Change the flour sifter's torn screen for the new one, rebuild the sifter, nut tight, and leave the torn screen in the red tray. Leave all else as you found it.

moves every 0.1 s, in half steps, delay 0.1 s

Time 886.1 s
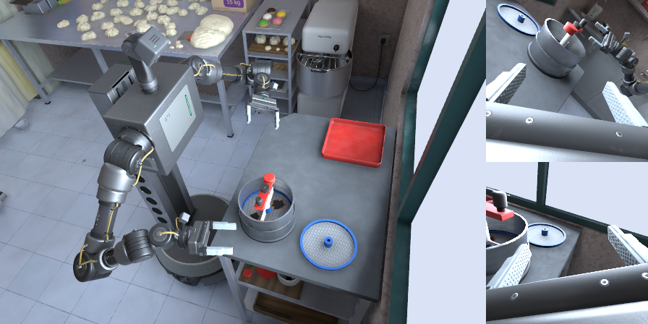C548 R466724368600507496499458409110e343751364 L492722491498521402410458492110e477741608

hold
B500500495
B500500482
R498500499 B500500464
L499500497 B500500448
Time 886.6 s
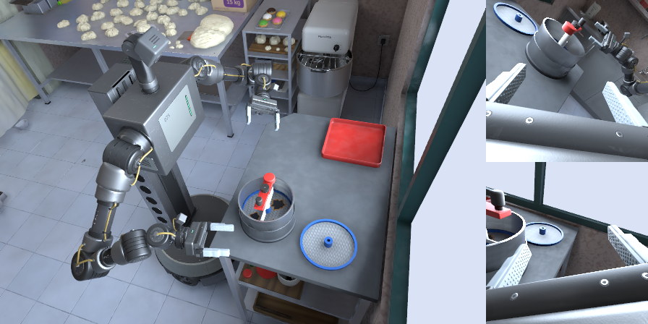C548 R462724366599507493496458409110e340751365 L492722488495521402409458495110e479741606

B500500437
R497500498 L499500497 B500500431
B500500431
B500500437
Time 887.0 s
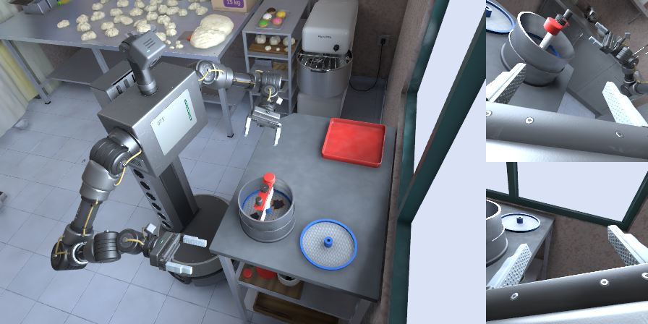C548 R436724353596507475480458411110e318751374 L488722467477521405410458512110e497741588

B500500447
B500500461
R502500501 B500500480
R503500502
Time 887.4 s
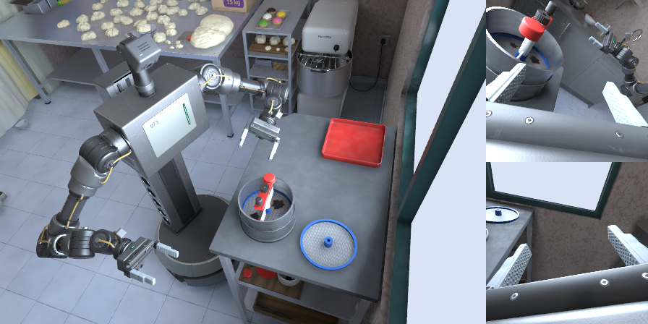C548 R416724347592507462468459415110e299750386 L483722452464521409413458524110e510741568

R505498503 L502500504
hold
R500500500
hold
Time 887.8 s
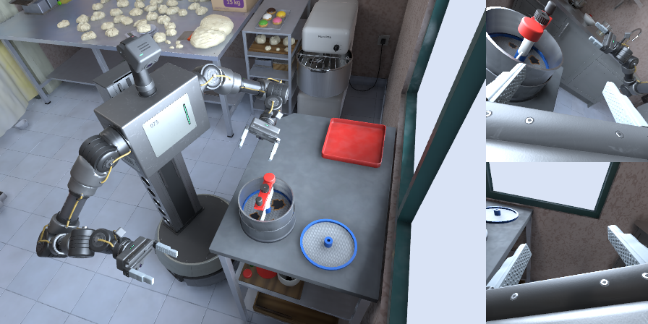C548 R416724347592507461468458415110e299751386 L483722453464521409413458525110e510741568

hold
hold
L501498494501502494484
L503496488507504485468
L508492475510508471500
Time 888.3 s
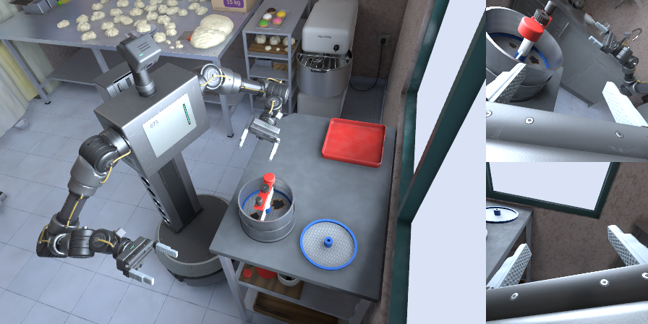C548 R416724347592507461468458415110e299751386 L483722453464521409413458525110e511740567

L512490465516512458470
L513486454523518446500
L518480448528524438480
L518474443528530433500
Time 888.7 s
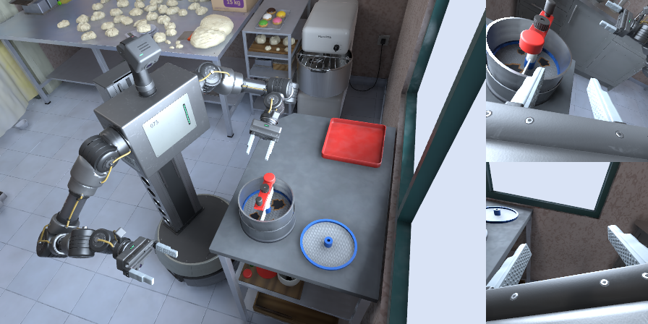C548 R416724347592507461468458415110e299751386 L485720447465536414407476528061e522729551

L518472443531536432500e541336366
L518468443536544433500e523300381
L519466441537550434500e495284387
L514466438542556439500e463286382
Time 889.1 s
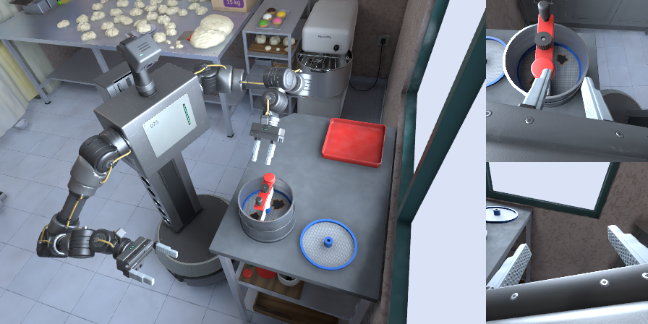C548 R416724347592507461467458415110e299751386 L489715434472571435416514552044e531698524

L510470433544562442500e427290372
L507480439544562450500e398312374
L502492445542562457500e375342378
L502506457538554467500e370384387
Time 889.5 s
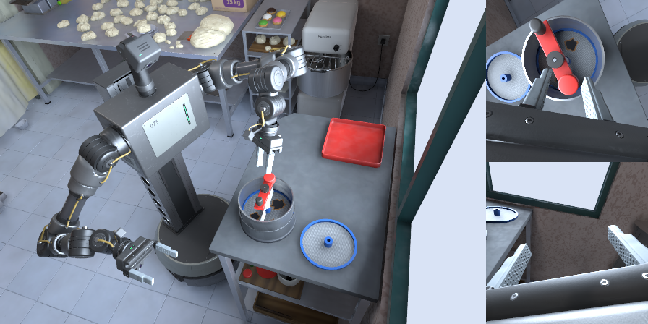C548 R416724347592507461467458415110e299751387 L491710421485594470453520586044e518657499

L502518469533546476500e379426402
L502522480526534483500e408458428
L502520492516524489500e438476456
L503512499509512493500e468488479
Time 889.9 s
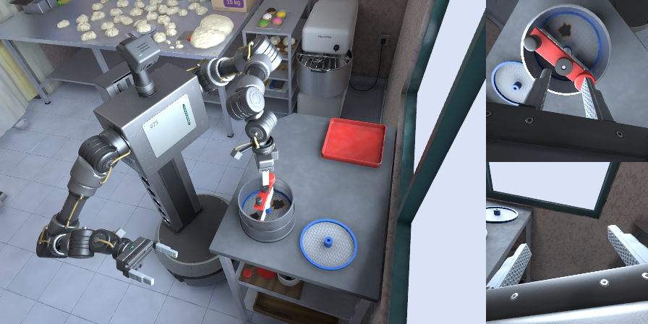C548 R416724347592507461467459415110e299751386 L491712414498600496486503599044e495640479

Le490496494
hold
hold
hold
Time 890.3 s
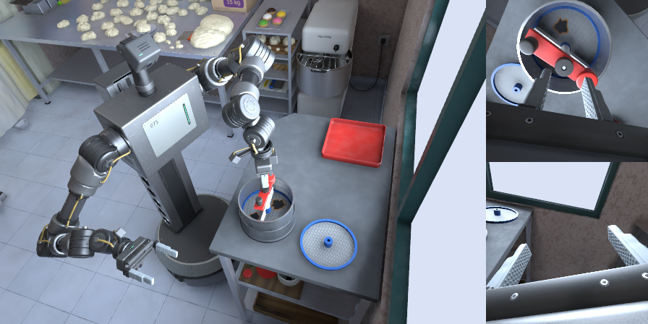C548 R416724347592507461468458415110e299751387 L491714414500600500492500600044e490638477

L498508499500500500494
L499514497e498502499
L499526495e498502496
L499534495e498502496
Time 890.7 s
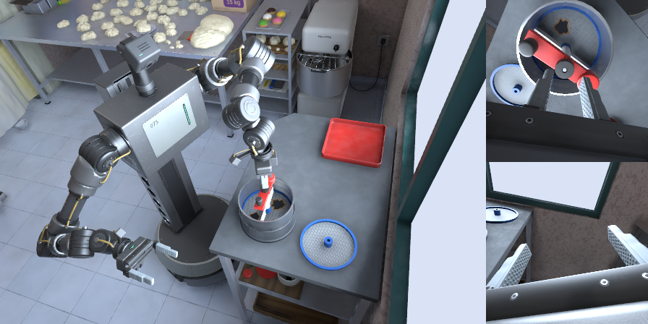C548 R416724347592507461468459415110e299751387 L491716414500600500492500600038e491638476

L498538496e500506496
L499534497e504510498
L501524498499500502500e507510497
L500516500
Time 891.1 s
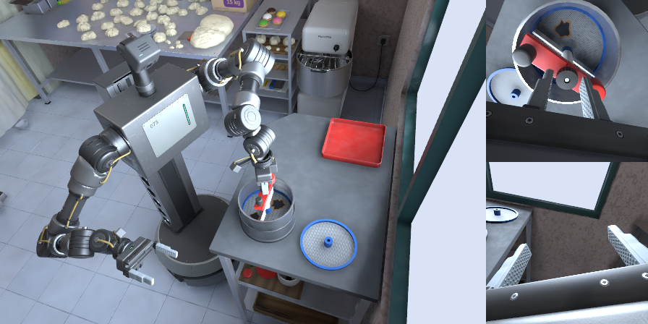C548 R416724347592507461468459415110e299751386 L491723413500600500492500600038e490639475

hold
hold
hold
L500498500500500500479
hold
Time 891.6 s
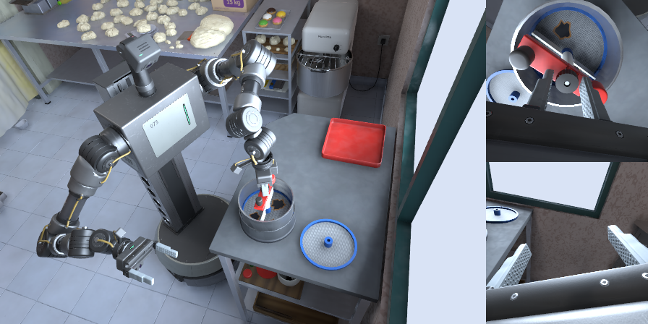C548 R416724347592507461468458415110e299751386 L490724413500600500492500600038e491640475

hold
hold
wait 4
L500500500500452500500
L500500500500406500500
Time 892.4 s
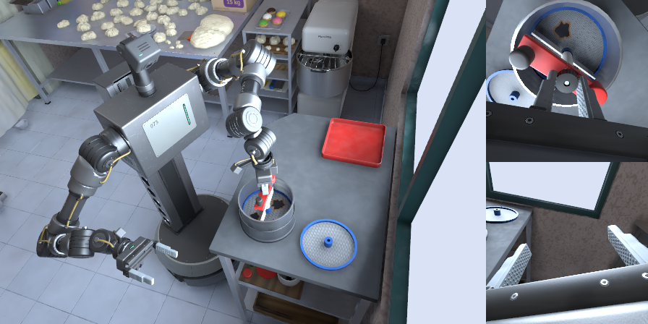C548 R416724347592507461468458415110e299751386 L491724413499600500492500600028e491640475

L500500500500378500500e508512498
L500500500500376500500e500500500
L500500500501376498500e497498501
L500500500501376498500e500500500
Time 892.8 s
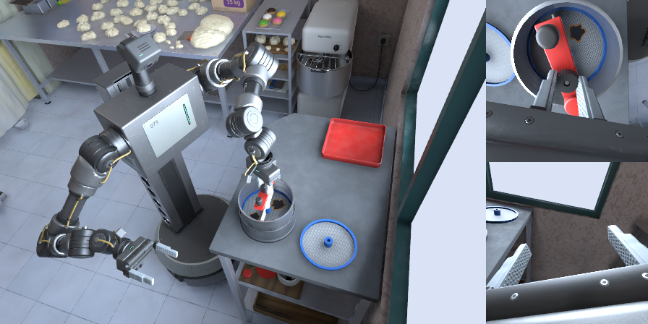C548 R416724347592507461468458415110e299751386 L491724413500600500427500569028e493642475

L500500500500376500500e500500500
L500500500500376500500e500500500
L499500502500378500500e498500499
L499500502500376500500e498498499
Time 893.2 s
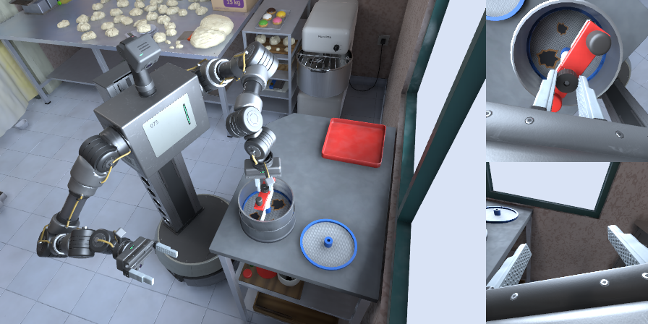C548 R416724347592507461468458415110e299751386 L491724413500600500401500490028e493642475

L499500502500376500500e497496501
L499500502500376500500e499500497
L499500502500376500500e498500496
L499500502500376500500e499502497
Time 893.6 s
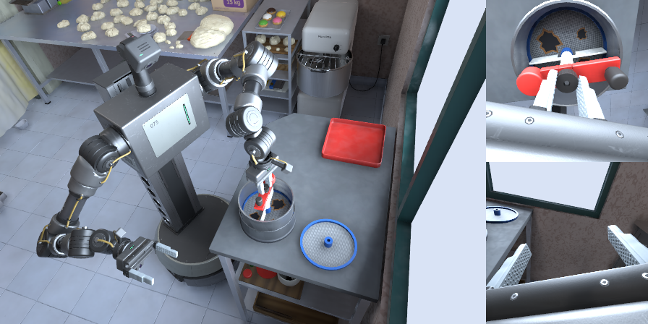C548 R416724347592507461468458415110e299751386 L491724413500600499434500425028e493642475

L499500502500376500500e499502497
L497500501500376500500e498500496
L498500499500376500500e497498498
L498500499500376500500e499502497
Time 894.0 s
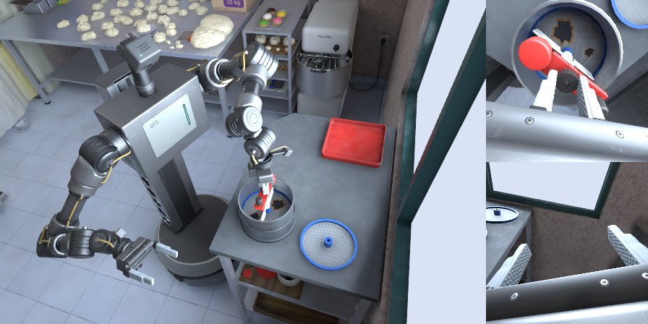C548 R416724347592507461468458415110e299751386 L491724413500600500525500403028e492642475

L498500499500376500500e498500499
L498500499500376500500e497498501
L498500499500376500500e500500500
L498500499500376500500e502502501
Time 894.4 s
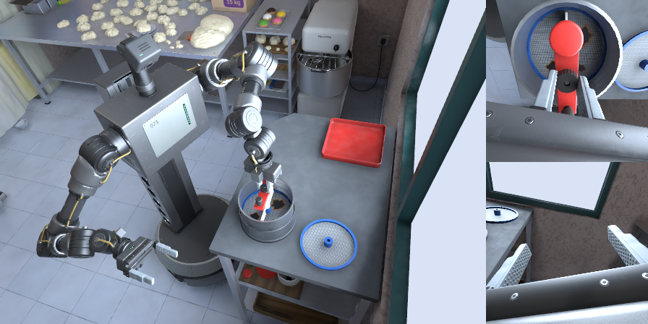C548 R416724347592507461468458415110e299751386 L491724413500600500590500456028e492642475

L498500499500376500500e504506500
L500500500500384500500e502502501
L500500500500424500500
hold
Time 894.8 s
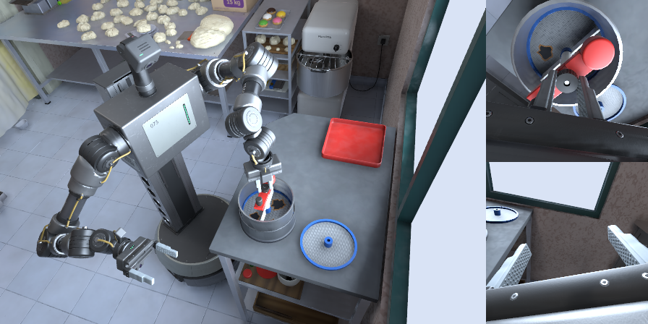C548 R416724347592507461468458415110e299751386 L491724413500600500593500537028e492642475

hold
L500500500500500500500
hold
L500500500500500500510
L500500500500500500506
hold
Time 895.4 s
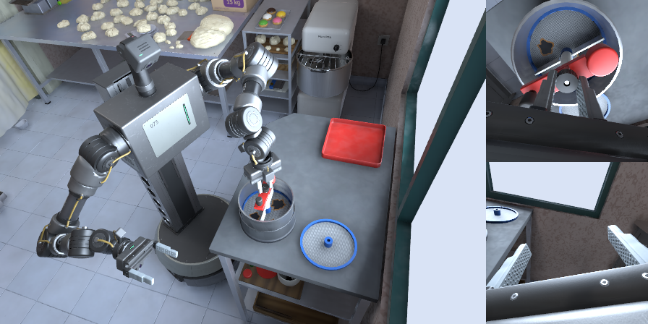C548 R416724347592507461468458415110e299751386 L491724413500600500587500550028e493643475

hold
L500500500500526500500
L500500500500572500500e486482503
L500500500500610500500
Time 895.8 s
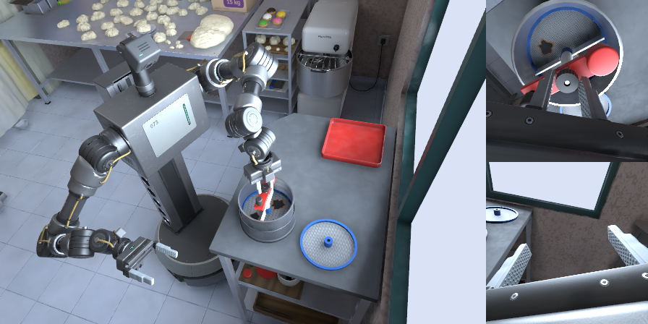C548 R416724347592507461468458415110e299751386 L491724413500600500587500549034e492642475

L500498500500624500500
L500498500500626500500e479474504
L502500501500626500500
L499500502500626500500
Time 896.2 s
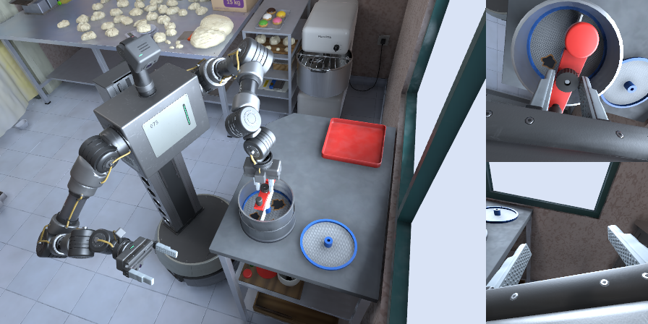C548 R416724347592507461468458415110e299751386 L491724413500600500594500467034e488637475

L500500500500626500500
L500500500500626500500e490490501
L502500501500626500500e499498502
L502500501500626500500e502500501
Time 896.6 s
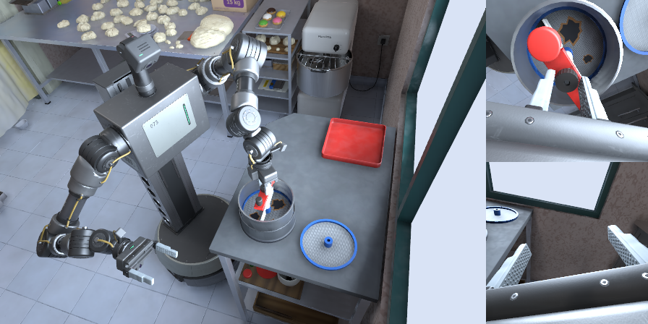C548 R416724347592507461468458415110e299751386 L491724413501600500545500411034e485634476

L502500501500626500500e500500500
L500500500500626500500e502500501
L497500501500624500500e500500500
L500500500500626500500e500498500
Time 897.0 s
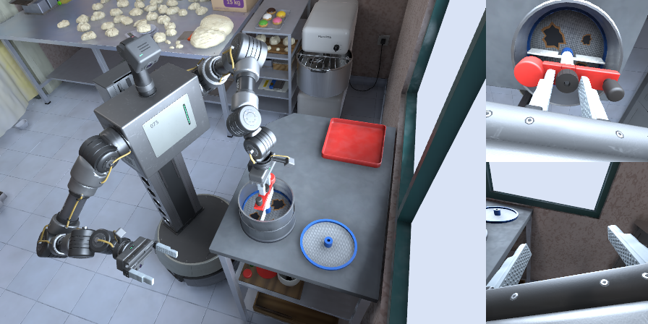C548 R416724347592507461468458415110e299751386 L491724413500600500450500413034e485634476

L500500500500626500500e498498499
L500498500500626500500e500500500
L500500500500626500500e502502501
L500500500500626500500e500500500
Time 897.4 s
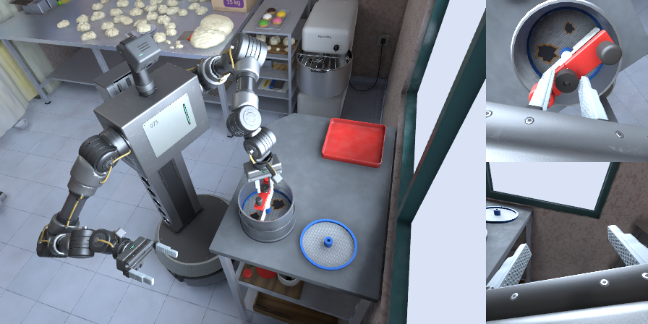C548 R416724347592507461468458415110e299751386 L491724413500600500401500483034e485634476

L500500500500626500500e498498499
L499500502500626500500e500500500
L501500503500626500500e503502499
L502500501500626500500e501502498
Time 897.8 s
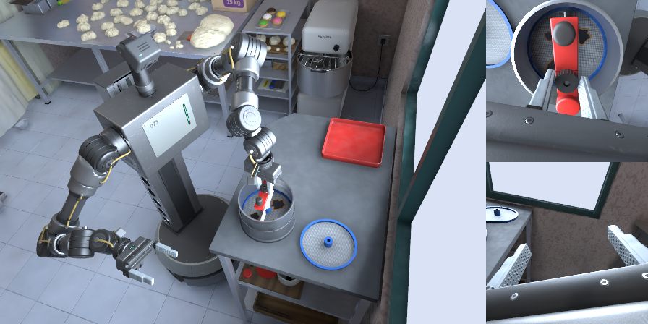C548 R416724347592507461468458415110e299751386 L491724413500600500424500565034e485633476

L500498500500624500500
L500500500500600500482e489494498
L500498500500554500500
L500500500
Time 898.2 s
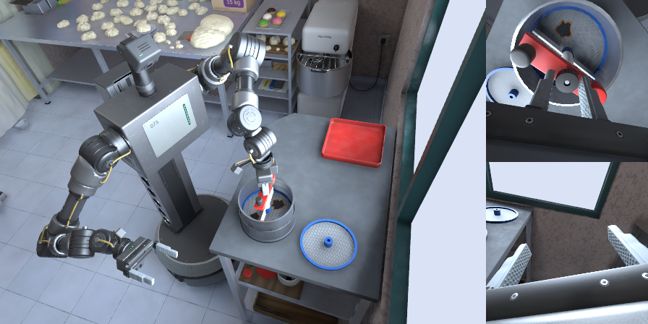C548 R416724347592507461468458415110e299751386 L491724413500600500489500599034e484632476

hold
hold
hold
L500500500500474500500
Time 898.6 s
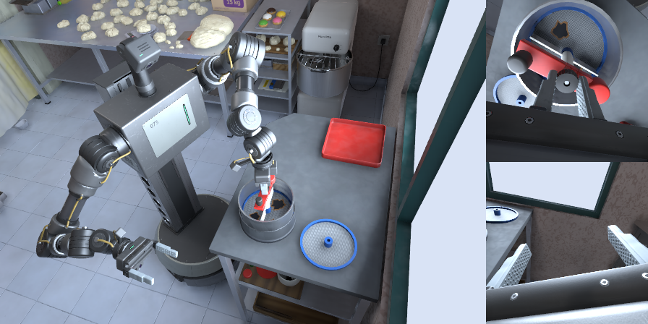C548 R416724347592507461468458415110e299751386 L491724413500600500503500600028e484633476

L500498500500426500500
L500498500500388500500
L500498500500376500500
L500498500500374500500
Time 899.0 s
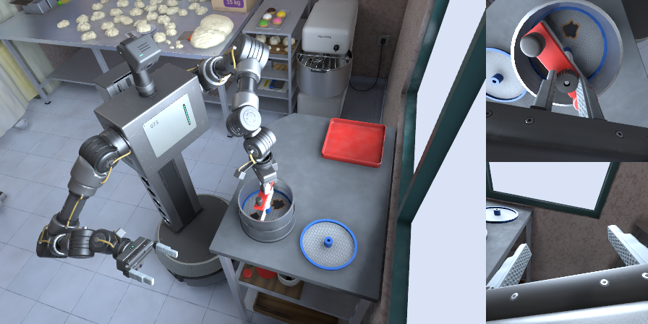C548 R416724347592507461468458415110e299751386 L491724413500600500451500587028e486635476

L500498500500372500500
L500498500500372500500
L500498500500374500500
L500498500500374500500e512512500
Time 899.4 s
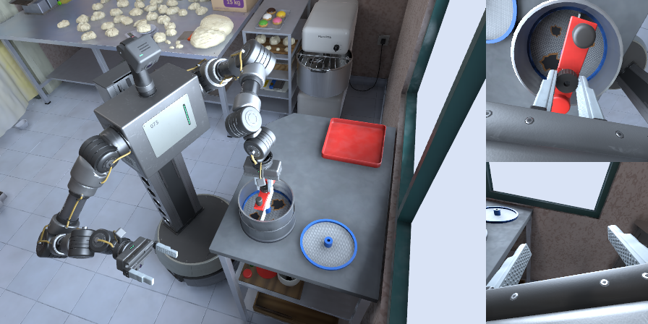C548 R416724347592507461468458415110e299751386 L491724413500600500402500517028e491640475

L499498502500374500500e504502500
L499498502500374500500e500498500
L499496502500372500500e497498501
L499496502500372500500e497498501
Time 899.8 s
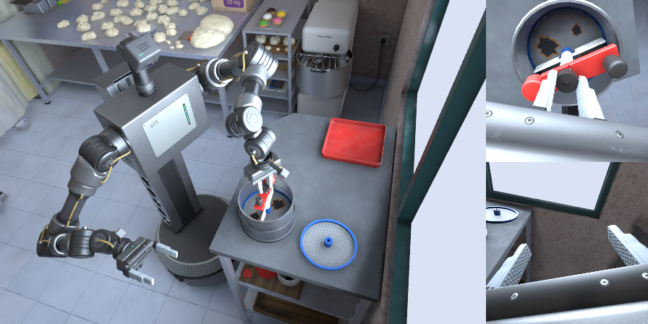C548 R416724347592507461468458415110e299751387 L491724413500600500417500444028e492642475

L499496502500372500500e498500499
L499496502500372500500e498498499
L500496500500372500500e496496500
L498496499500372500500e498498499
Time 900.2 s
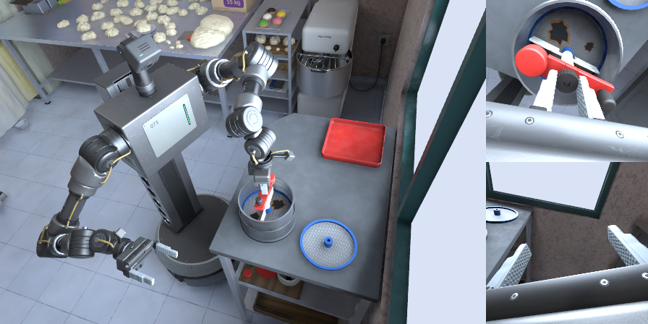C548 R416724347592507461468458415110e299751386 L491724413500600500502500400028e492642475

L498496499500372500500e498498499
L498496499500374500500e497496501
L498496499500372500500e497496501
L500494500500372500500e500500500
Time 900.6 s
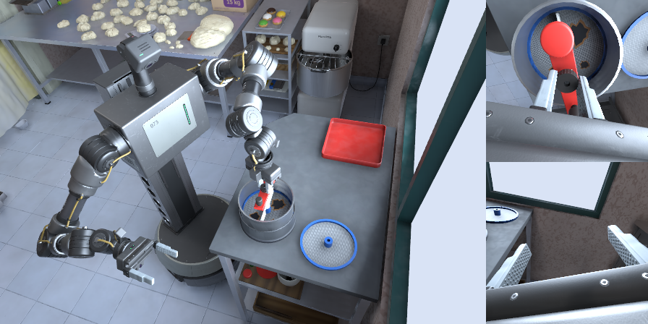C548 R416724347592507461468458415110e299751386 L491724413500600500578500438028e492642475

L500494500500372500500e498498499
L500494500500372500500e496496500
L500494500501372498500e498500499
L500494500500398500500
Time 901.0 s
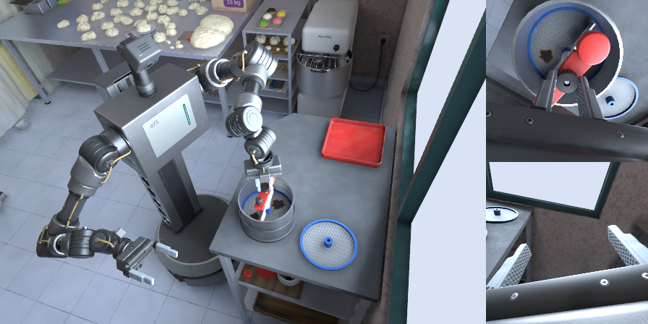C548 R416724347592507461468458415110e299751386 L491724413500600500599500511028e492642475

L500494500500446500500
hold
hold
hold
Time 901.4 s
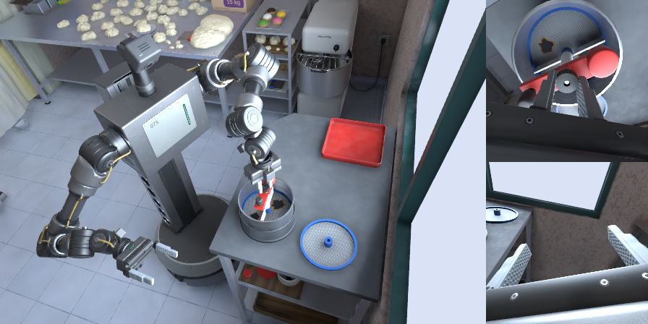C548 R416724347592507461468458415110e299751386 L491723413500600500584500554028e493643475

L500500500500500500500
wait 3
L500500500500500500510
L500500500500500500506
hold
hold
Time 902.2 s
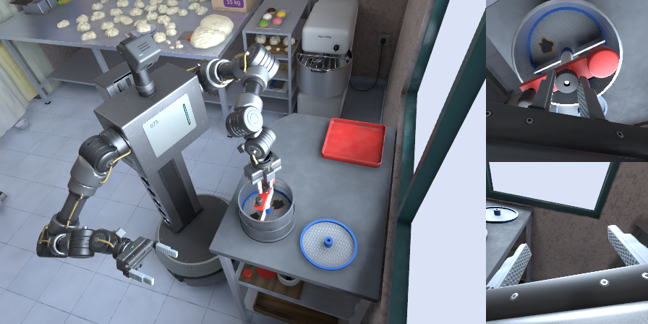C548 R416724347592507461468458415110e299751386 L491723413500600500584500554035e493643475

L499498502500520500500
L500496500500564500500
L500496500500606500500
L500498500500624500500e477470503
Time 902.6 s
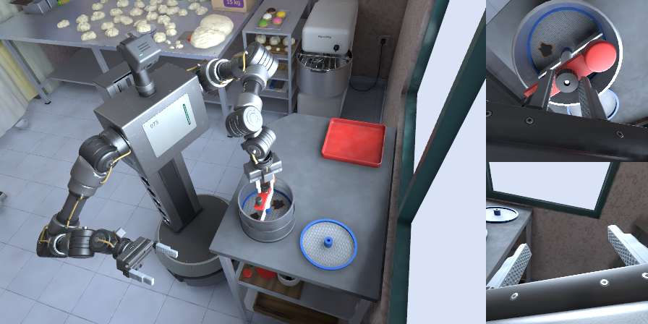C548 R416724347592507461468458415110e299751386 L491723413500600500596500529034e493642475

L500500500500626500500
L500498500500626500500
L500500500500626500500
L500500500500628500500e476476504
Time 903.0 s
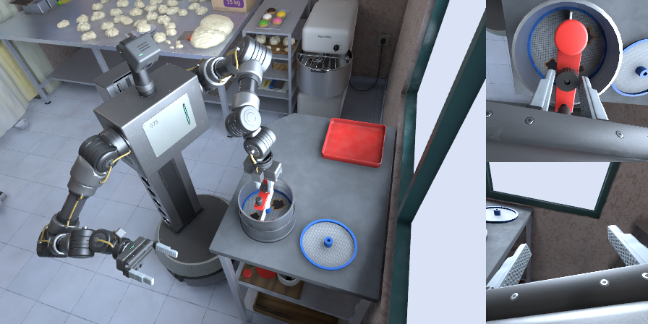C548 R416724347592507461468458415110e299751387 L491723413500600501584500445034e488637475

L502500501500628500500
L499498502500628500500e491488504
L499500502499628502500e501498503
L500502500499626502500e503500502
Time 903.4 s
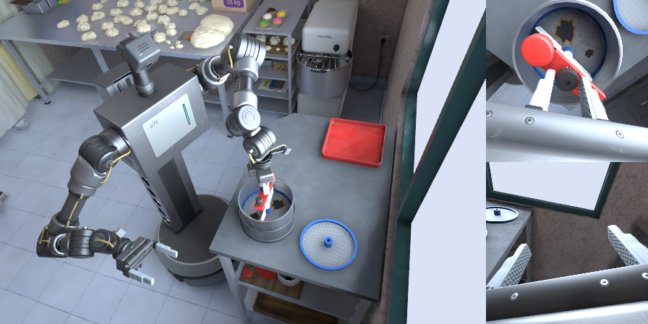C548 R416724347592507461468458415110e299751386 L490723413500600500510500400034e484633476

L502502501500626500500e502500501
L500498500500628500500e502502501
L500500500500628500500e502504501
L500500500500628500500e499500502
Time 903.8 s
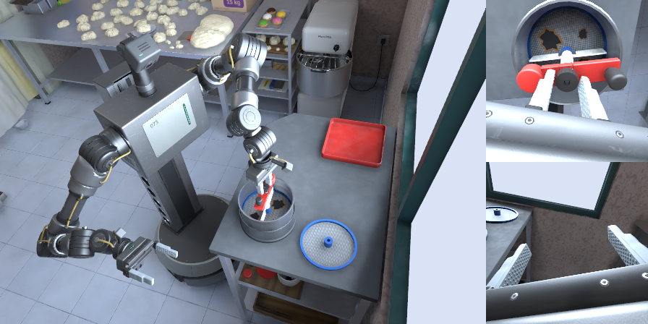C548 R416724347592507461468459415110e299751386 L491723413500600500430500429034e485633476

L500500500500628500500e500498500
L500500500500626500500e502498501
L500500500500628500500e502500501
L500500500500628500500e501500503
